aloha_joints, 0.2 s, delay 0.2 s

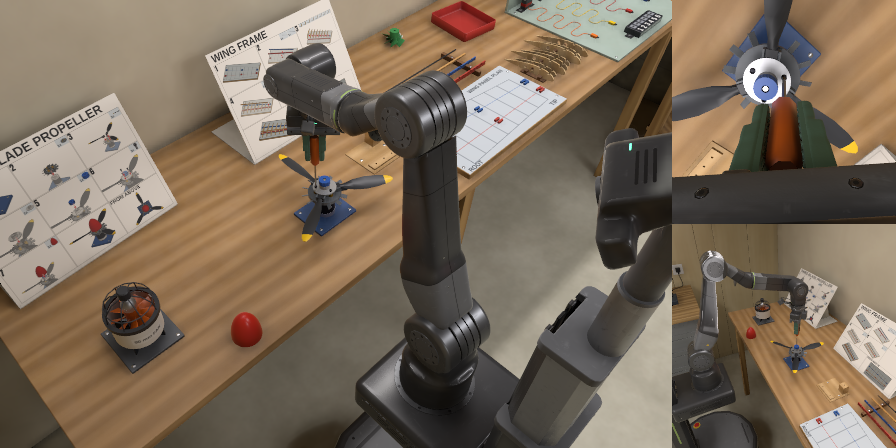R joints 5 24 78 0 78 39, 528 -105 198, 0 0 -100, 70 72 0, 20. Torso joints 412. Base. Camera -211 548 1068, 48 -47 -75, -70 -72 0
[0.084, 0.424, 1.354, -0.002, 1.358, 0.689, 0.18, 0.412, 0.000, 0.000, 0.000]

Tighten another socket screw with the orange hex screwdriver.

[0.087, 0.428, 1.351, 0.004, 1.358, 1.664, 0.00, 0.412, 0.000, 0.000, 0.000]
